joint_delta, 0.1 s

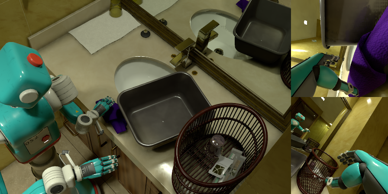R joints 71 24 -55 113 -119 38 -145, 334 104 1124, 7 76 -65, 50 54 68, 45, tips 10 3 82, 14 59 83, 3 59 83, -8 59 80, -18 61 71. L joints -46 3 6 137 -63 -102 75, 49 314 862, -38 49 -78, -8 -86 -50, 63, tips 10 8 81, 13 -69 82, 3 -70 83, -8 -70 80, -19 -68 68. Torso joints 379. Camera 675 -109 2050, -39 41 -83, 68 73 4

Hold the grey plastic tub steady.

R499500499500499499499499t500500500i500500500m500500500r500500500l500500500 L516505517431553523529500t500500500i500499500m500500500r500501500l500499500
